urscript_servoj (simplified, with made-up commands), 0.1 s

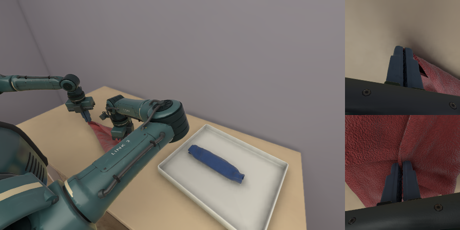R joints 99 11 -109 93 -82 72 -36, 433 7 21, 1 1 -100, 91 42 1, 4. L joints 89 62 -92 112 85 -84 -91, 440 274 47, 9 0 -100, 61 -79 6, 2. Torso joints 277. Base. Camera 99 -435 548, 70 42 -58, 52 -85 1
right: servoj([1.7345, 0.1981, -1.9034, 1.6185, -1.4272, 1.2582, -0.6361])
right: rq_move(245)
left: servoj([1.5456, 1.0746, -1.5992, 1.9512, 1.4773, -1.4711, -1.5956])
left: rq_move(250)
set_torso([0.277])
set_base([0.000, 0.000, 0.0000])

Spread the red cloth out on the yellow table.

right: servoj([1.7641, 0.2046, -1.8773, 1.6218, -1.3953, 1.2944, -0.6455])
right: rq_move(241)
left: servoj([1.5462, 1.0737, -1.5995, 1.9506, 1.4772, -1.4733, -1.5954])
left: rq_move(254)
set_base([0.000, 0.000, -0.0001])
